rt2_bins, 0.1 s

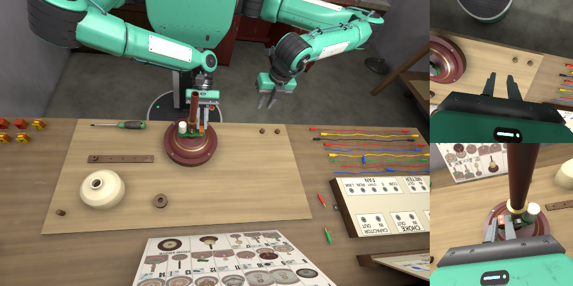R 539 29 130, 77 -2 -64, -2 -100 0, 15. L 493 247 193, 1 0 -100, 0 100 0, 26. Base. Camera 927 -46 694, -48 18 -86, 10 98 15

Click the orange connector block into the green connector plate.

0 128 128 128 129 127 128 255 128 128 128 128 128 128 195 128 128 128
